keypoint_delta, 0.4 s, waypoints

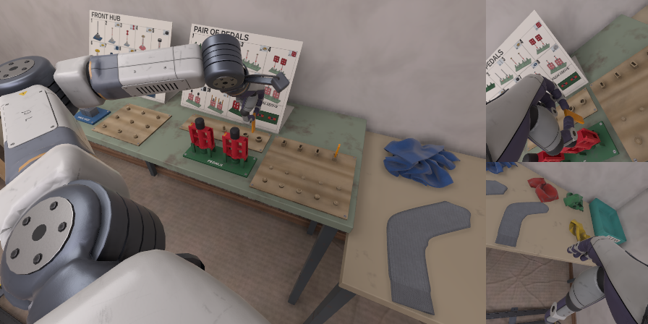R 574 280 -151, 0 100 0, 74 0 68, 96, tips 15 -12 123, 21 106 124, 4 106 125, -13 107 122, -28 104 102. L 26 365 514, 3 100 7, -40 7 -91, 3, tips 17 -33 107, 19 -58 108, 6 -43 66, -10 -41 60, -21 -41 54. Base. Head 47 46. Camera 534, 0 72 70, 100 0 0

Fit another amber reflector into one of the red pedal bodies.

R501500500499499500499499500t500500500 L476510494502500504498500496t500498499i501504498m500500501r500500500l500501500 B500500500
